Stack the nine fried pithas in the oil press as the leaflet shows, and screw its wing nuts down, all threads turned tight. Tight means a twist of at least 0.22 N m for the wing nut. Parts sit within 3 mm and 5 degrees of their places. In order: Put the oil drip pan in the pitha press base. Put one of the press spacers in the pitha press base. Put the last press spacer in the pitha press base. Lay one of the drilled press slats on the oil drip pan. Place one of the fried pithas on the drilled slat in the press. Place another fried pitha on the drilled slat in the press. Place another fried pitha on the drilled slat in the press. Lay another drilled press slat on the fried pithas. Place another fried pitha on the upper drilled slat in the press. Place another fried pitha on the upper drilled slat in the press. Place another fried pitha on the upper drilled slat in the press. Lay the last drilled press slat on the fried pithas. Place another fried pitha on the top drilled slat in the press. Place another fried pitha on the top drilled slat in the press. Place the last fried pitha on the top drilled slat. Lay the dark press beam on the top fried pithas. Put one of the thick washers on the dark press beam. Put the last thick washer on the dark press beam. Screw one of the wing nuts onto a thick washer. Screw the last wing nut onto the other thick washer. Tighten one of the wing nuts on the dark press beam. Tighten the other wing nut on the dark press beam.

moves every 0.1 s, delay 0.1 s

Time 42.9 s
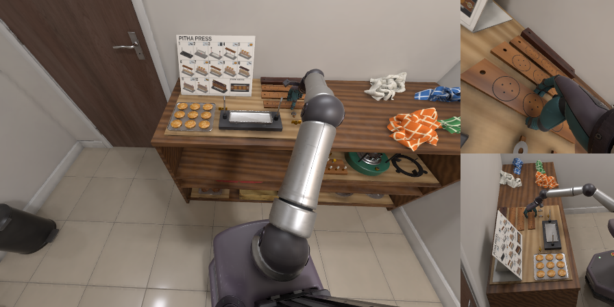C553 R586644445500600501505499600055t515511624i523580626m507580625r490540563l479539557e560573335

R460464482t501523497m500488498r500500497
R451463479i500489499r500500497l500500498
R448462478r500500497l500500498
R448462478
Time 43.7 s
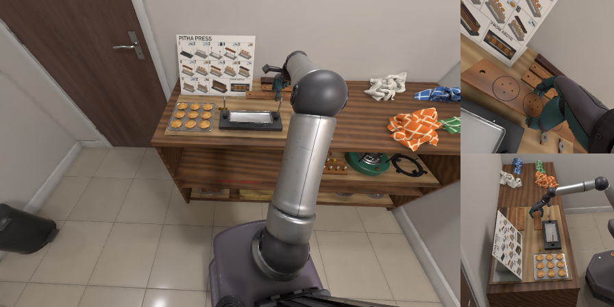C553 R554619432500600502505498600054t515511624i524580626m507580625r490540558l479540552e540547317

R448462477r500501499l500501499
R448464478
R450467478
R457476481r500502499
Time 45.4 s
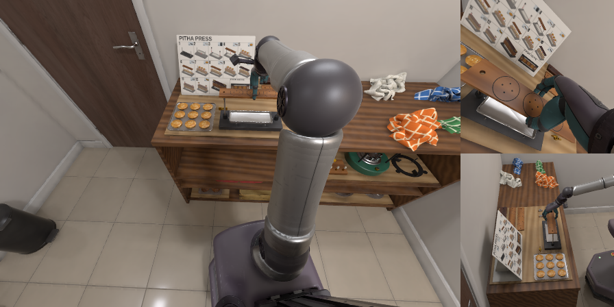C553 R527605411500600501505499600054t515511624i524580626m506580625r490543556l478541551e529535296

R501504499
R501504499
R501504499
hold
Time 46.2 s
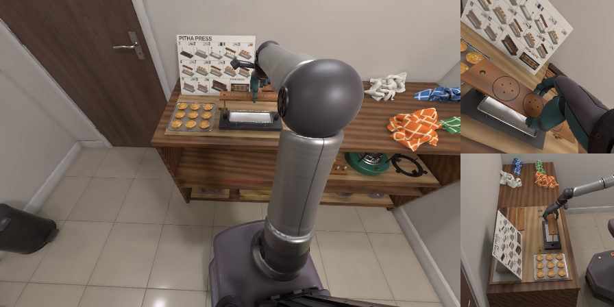C553 R527607411500600501505499600054t515511624i524580626m506580625r490543556l478541551e529535296

R500507495510500500500
R501506497t502523497
R501507498
R501507498
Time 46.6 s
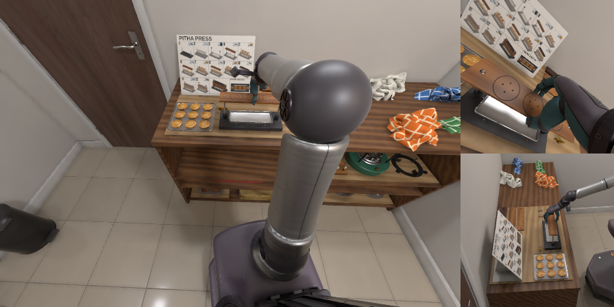C553 R527610410500599511505489599054t515511624i524581626m506581625r490543556l478541551e529534293

R501507498
R501506498
hold
hold
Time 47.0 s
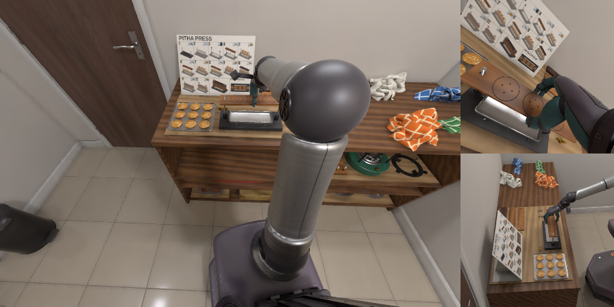C553 R527612410500599511505489599054t515511624i524581626m506581625r490543556l478541551e529534293

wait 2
R500497499
R500493499499500500500
R501490500494500502500
R501489501491500503500
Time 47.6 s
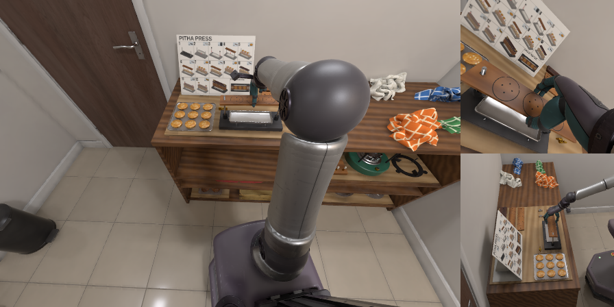C553 R527612410500599511505489599054t515511624i524581626m506581625r490543556l478541551e529534293

R502492501491500503500
hold
hold
hold
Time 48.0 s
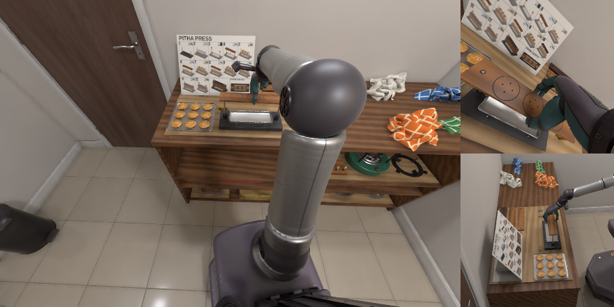C553 R527609410497600502505498600054t515511624i524581626m506581625r490543556l478541551e530535296

hold
R500499501495500499500
R500499503490500498500
R500501503490500498500
R500503501
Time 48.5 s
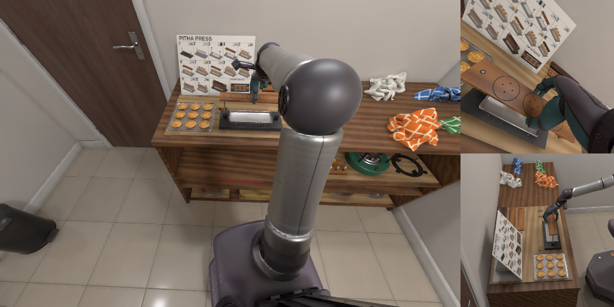C553 R527609411498600497505503600054t515511624i524581626m506581625r490543556l478541551e530536299

R501505499
R501506499
R501506500
R500505500
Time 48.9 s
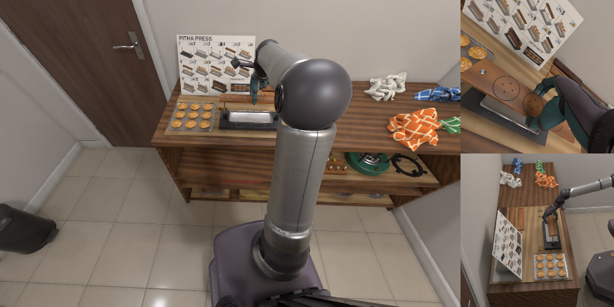C553 R527611411499600492505509600054t515511624i524581626m506581625r490543556l478541551e530537301

R500503499
hold
hold
hold
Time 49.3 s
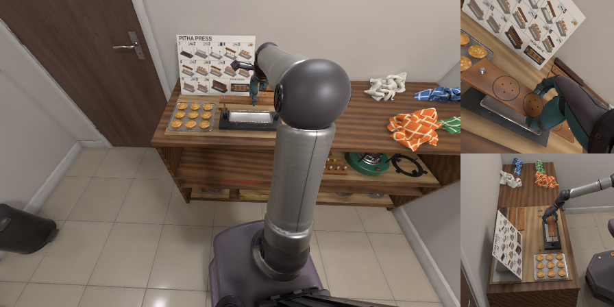C553 R527613411499600491505509600054t515511624i524581625m506581625r490543556l478541551e529537302

hold
hold
R501499500
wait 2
R501506498506500499500
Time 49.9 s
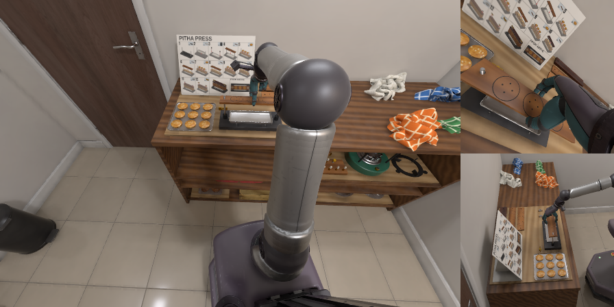C553 R527613411499600491505509600054t515511624i524580625m506580625r490543556l478541551e530537302

R501513496510500499500
R501522495509500499500
R501526497505500500500
R501529498
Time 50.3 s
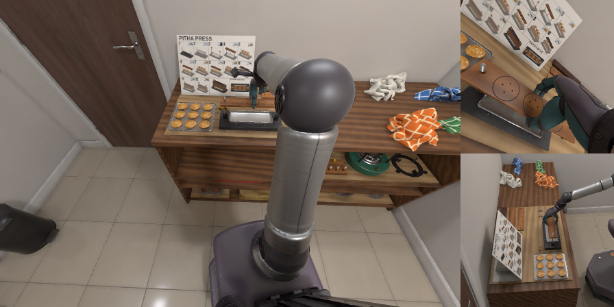C553 R527616411500600500505500600054t515511625i524580625m506580625r490543556l478541551e529536299

R501531499
R501529499
R500525499
R500517499
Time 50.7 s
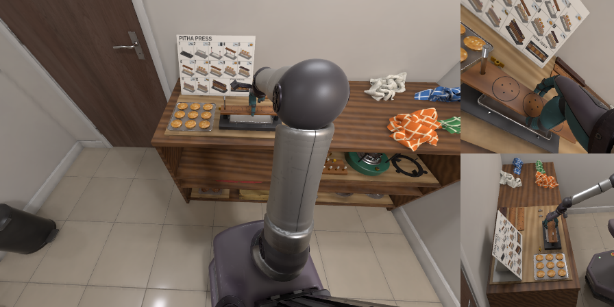C553 R527627411500600501505499600054t515511625i524580625m506580625r490543556l478541551e529538302

R500510499
hold
R501501499t501518498i499492499m500491498
R501500499t500506500i500497500m500497500
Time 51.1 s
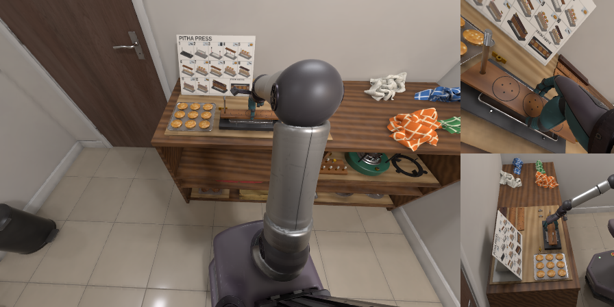C553 R527632411500600501505499600054t515511625i524580625m506580625r490543556l478541551e529538304

Rt500499500i500501500m500501500
Rt500497500i500503500m500503500
Rt500495500i500505500m500505500
Ri500506500m500506500r500498504l500500503
Rt500498500i500504500r500499504l500499503
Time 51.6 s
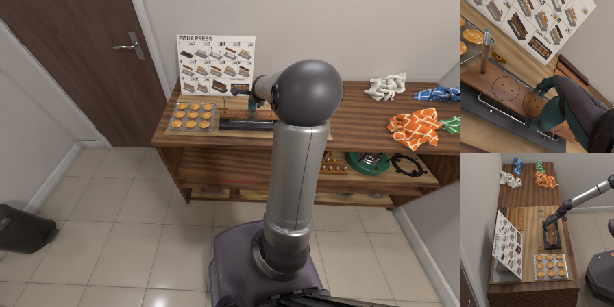C553 R527632411500600501505499600061t515507625i524583626m507583625r490543556l478541551e529539304

Rt500501500m500502500r500498507l501498506
R500498499
R498486499r500500503l500500503
R495472499500499500500t500499500r500500503l500500503
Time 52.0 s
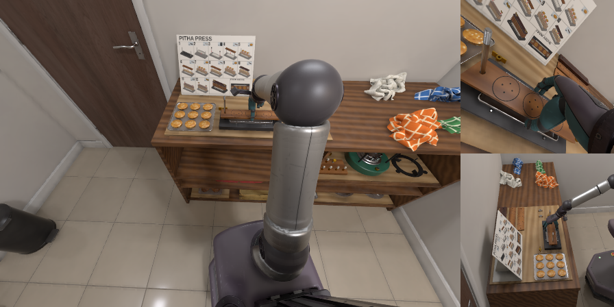C553 R527632411500600501505499600067t515506625i524587626m507588625r490540563l479539557e529538304

R485457498501497500500t500505500i500497500m500497500r500500502l500500502
R474450497500495500500t500503500i500498500m500498500r500499502
R462449497500492500500t500507500i500497500m500496500r499500500
R454452497500491500500t500499500i499500500m500499500r500500501
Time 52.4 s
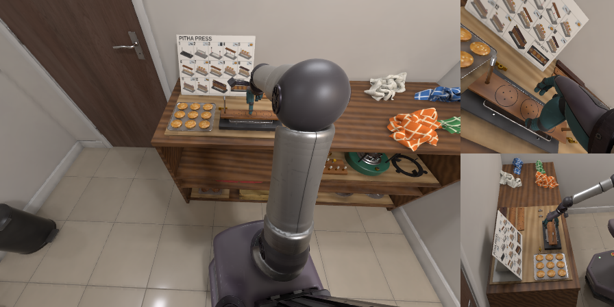C553 R523620410500600501502499600062t515509625i524585626m506586625r490540566l479539559e528536300

R446460496500489500500t500499500i500501500
R441468495500487500500i500501500m500501500
R437480495500486500500
R434491495499485500500
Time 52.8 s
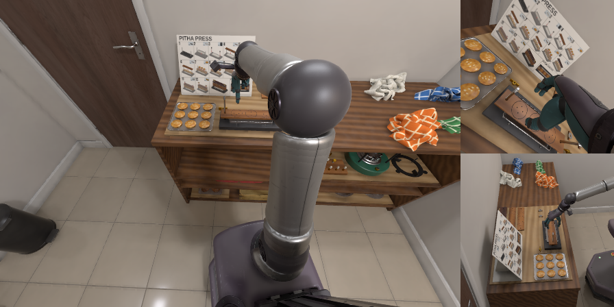C553 R505606410500600501490499599061t515509625i524586626m506585625r490540566l479540559e526535296

R434503495499485500500
R434512495500485500500
R436519495500485501500
R438525495500485501500
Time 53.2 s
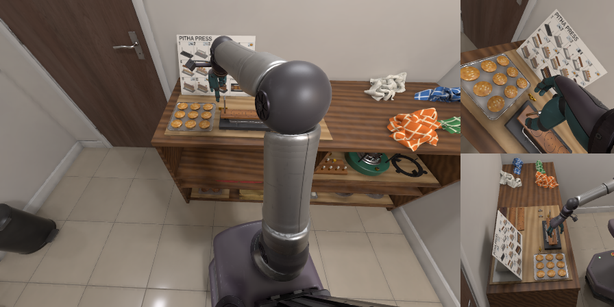C553 R482605408501600500472500596061t515509625i524586626m506585625r490540566l479540559e522537300

R440530496500486501500
R442534496500487500500
R444537495500488500500
R446539495500488500500
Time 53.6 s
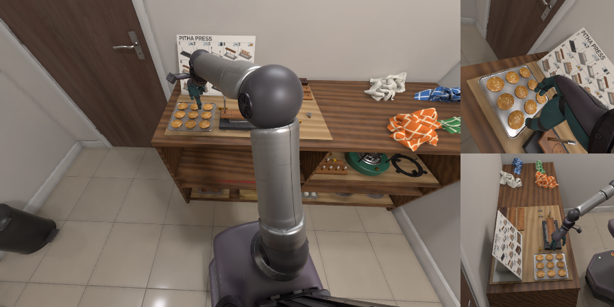C553 R461615407500600500456500590061t515509625i524586626m506585625r490540566l479540559e515542307

R449542496500489501500
R452542496500490501500
R460538497500492501500
R469529497500494501500
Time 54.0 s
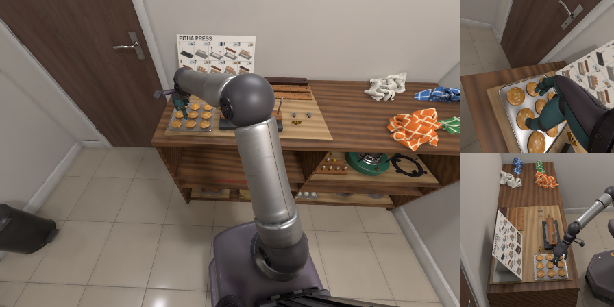C553 R442629406500600500444501583061t515509625i524586626m506585625r490540566l479540559e508549315

R482517498
hold
R500501499501500500500
hold
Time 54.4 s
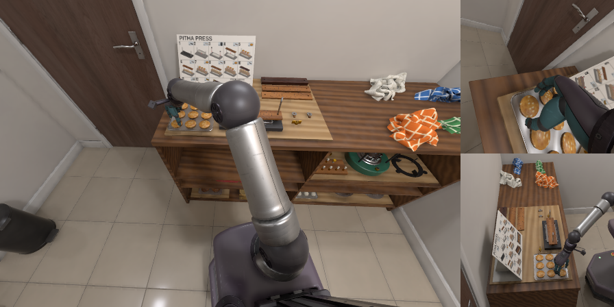C553 R434637406500600500440500580061t515509625i524586626m506585625r490540566l479540559e503554319

R501499499
R501501499
R500508499
R500515499
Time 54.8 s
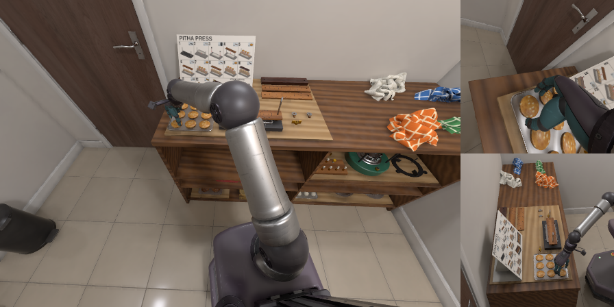C553 R434638406500600500440500580061t515509625i524586626m506585625r490540566l479540559e503554319

R500515499
R501510499
hold
Rt500505500i500495500m500494500
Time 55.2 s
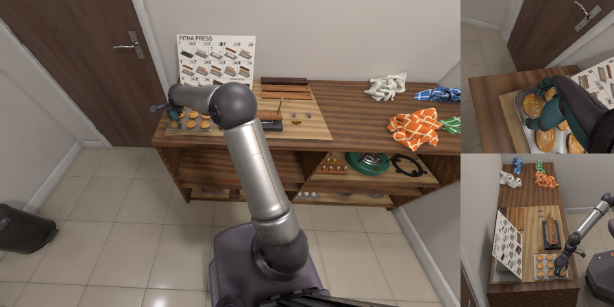C553 R434643405500600500440500580061t515509625i524586626m506585625r490540566l479540559e502556320

R501500500t500501500i500499500m500499500
Rt500504500i500498500m500498500r500500498l500500499
Rt500504500i500495500m500495500r500500499l500499500
Ri500495500
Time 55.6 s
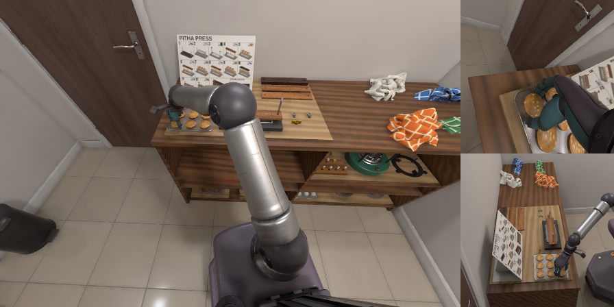C553 R434643406500600500440500580057t515511625i524583626m506583626r490540566l479540559e502556320

R501499499t500504500i500495500m500495500r500500501
Rt500500499i500499500m500499500
Rt500504499i500498499m500498499r500500499l501501499
R501497499i500499500r500500497l501501498
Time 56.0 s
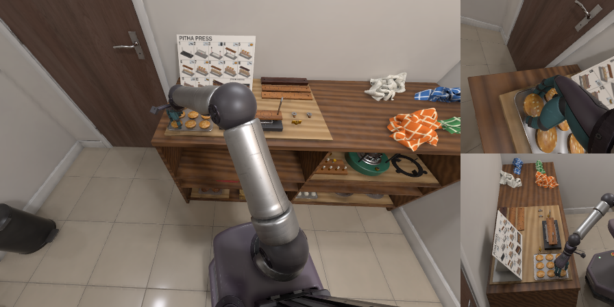C553 R434643406500600500440500580052t515512624i524579626m506579626r490540566l478539559e502556320

R503486499t500506500i500498500m500497499l501500497
R506473500t500505500r500500497l500500498
R512457501l500501498
R518448502r499501498
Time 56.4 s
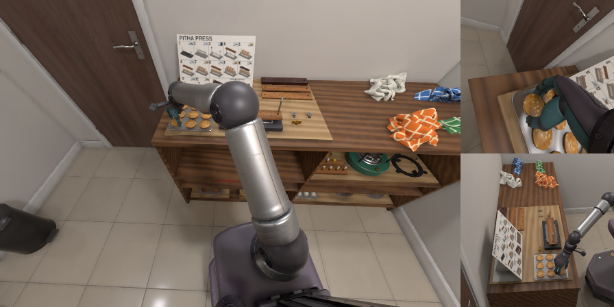C553 R435638406500600500440500580050t515513624i524579626m506579625r490540562l479539556e503555319

R524442504
R527441505
R531441507
R534443508
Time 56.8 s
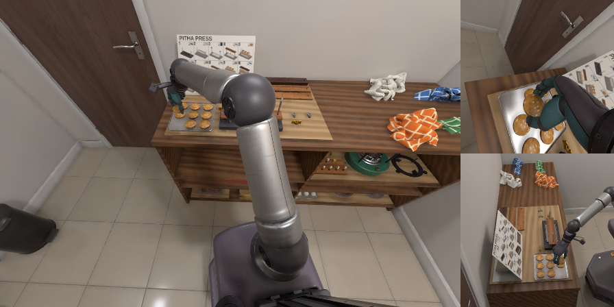C553 R442619407500600500440500580050t515513624i524578626m506579625r490541561l479540555e509549315

R538445511
R541448512
R544452513
R548456514
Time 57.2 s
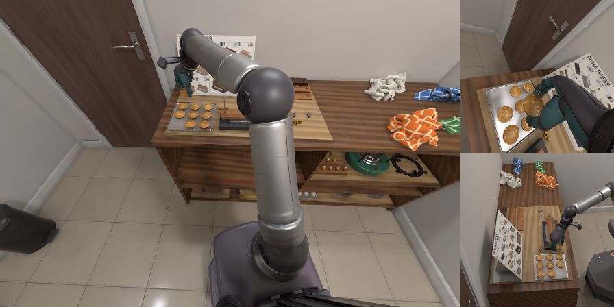C553 R455600411500600500440500580050t515513624i524578626m507579625r490541561l479540555e516545313

R552462515
R556468515
R559478515
R562488514
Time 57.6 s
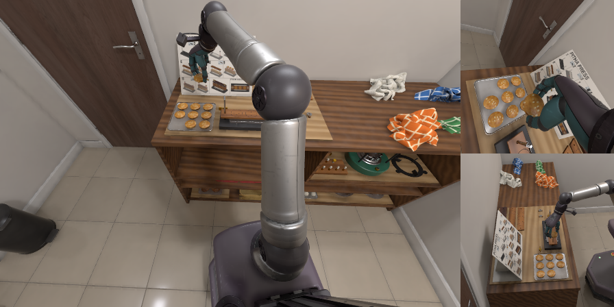C553 R473588416500600500440500580050t515513624i524578626m507579625r490541561l479540555e523544314

R562503512
R560516508
R553532502
R545543496
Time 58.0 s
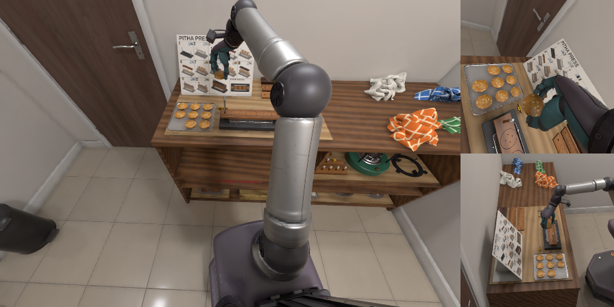C553 R493589420500600500440500580050t515513624i524578626m507579625r490541561l479540555e531544314

R535552491
R527557487
R519559484
R514557482
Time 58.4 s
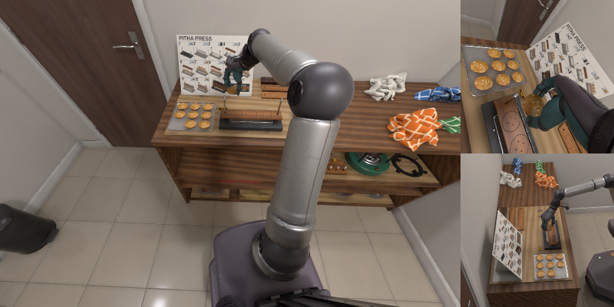C553 R505607417500600500440500580050t515513624i524578626m507579625r490541561l479540555e538543311

R508549483
R505538486
R502523490
hold
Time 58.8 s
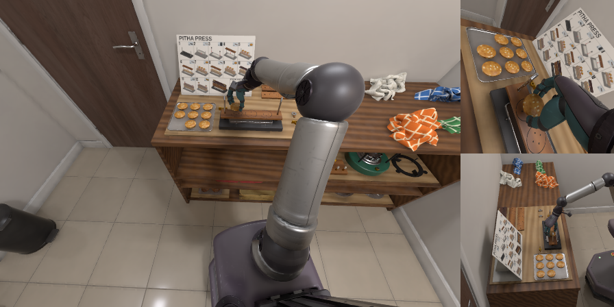C553 R508624412500600500440500580050t515513624i524578626m507579625r490541561l479540555e541542310

hold
hold
R501505499
R501510498
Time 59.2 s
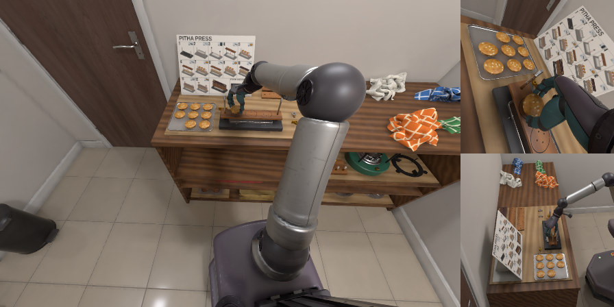C553 R508625412500600500440500580050t515513624i524578626m507579625r490541561l479540555e542542310

R501511498
R501507498
hold
Rt501503500m500498500
